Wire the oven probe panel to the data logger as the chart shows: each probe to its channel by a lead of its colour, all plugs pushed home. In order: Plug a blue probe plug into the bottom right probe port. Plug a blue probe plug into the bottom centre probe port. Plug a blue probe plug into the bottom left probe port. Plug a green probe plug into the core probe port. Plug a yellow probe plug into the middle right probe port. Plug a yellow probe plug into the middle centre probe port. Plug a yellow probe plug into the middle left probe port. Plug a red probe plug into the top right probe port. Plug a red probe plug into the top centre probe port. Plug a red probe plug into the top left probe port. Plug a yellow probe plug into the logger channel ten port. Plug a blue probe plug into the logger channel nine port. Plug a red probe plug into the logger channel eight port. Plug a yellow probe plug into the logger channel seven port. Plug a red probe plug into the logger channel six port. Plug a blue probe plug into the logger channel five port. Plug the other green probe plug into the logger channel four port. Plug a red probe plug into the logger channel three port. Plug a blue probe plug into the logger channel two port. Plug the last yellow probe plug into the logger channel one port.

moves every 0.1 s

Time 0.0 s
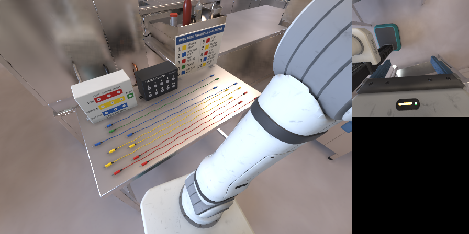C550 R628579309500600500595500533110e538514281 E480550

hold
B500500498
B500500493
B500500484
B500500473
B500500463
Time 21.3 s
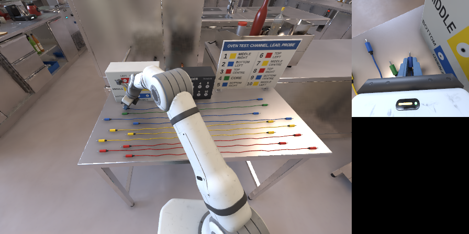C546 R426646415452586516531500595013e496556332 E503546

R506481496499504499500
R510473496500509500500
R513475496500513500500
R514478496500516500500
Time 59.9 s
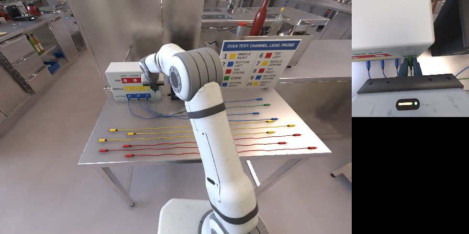C546 R471622430498587549600500504013e509539322 E503546

hold
hold
hold
R499500508
R500500505
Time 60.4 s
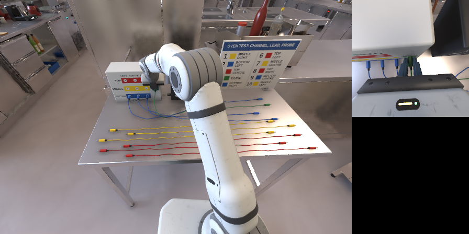C546 R471622430498587549600500504013e509539322 E503546

R500500502
R500500499
hold
R500500499
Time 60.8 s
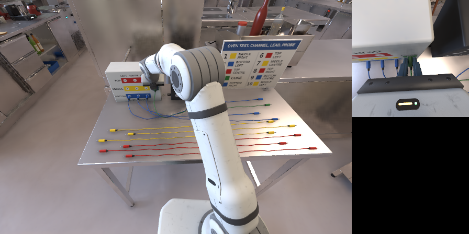C546 R472622429498586551600500505013e510537320 E503546

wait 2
R500500499499500500512
R500500500
R500500500500500500500
hold
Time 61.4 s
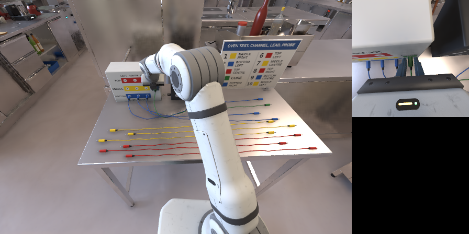C546 R472622429498586551600500504024e510538320 E503546

hold
hold
hold
R500492490
R500487479500499500500
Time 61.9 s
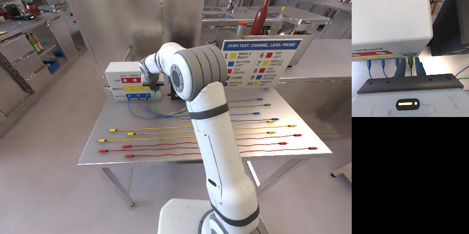C546 R471620426498586551600500505025e510536318 E503546

R497488474500493500500
R493496476500487500500
R490503477500483500500
R489505475500481500500
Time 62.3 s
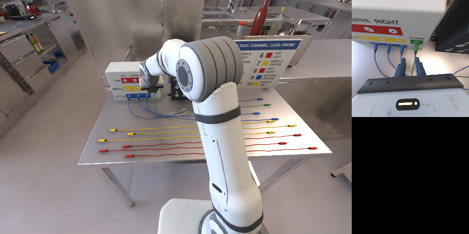C546 R468619416487586550597500524025e513530311 E503546

R489505475500481500500
R489505475499481500500
R488506475499481500500
R488505474500480500500
